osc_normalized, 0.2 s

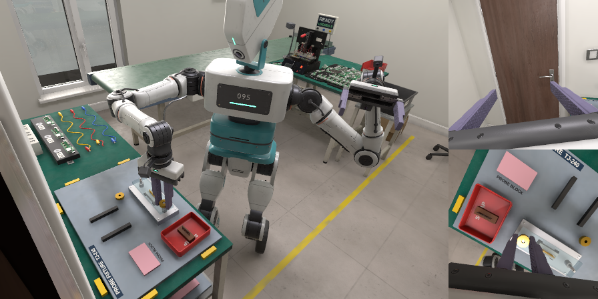R 518 -170 71, 0 0 -100, -18 -98 0, 27. L 371 363 405, 98 -20 -7, -19 -98 2, 128. Base. Camera 1069 112 716, -80 -15 -58, -23 97 7

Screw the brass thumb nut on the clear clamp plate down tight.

[0.000, 0.000, 0.000, 0.000, 0.000, -0.666, 0.73, 0.000, 0.000, 0.000, 0.000, 0.000, 0.000, -1.00, 0.000, 0.000, 0.000]
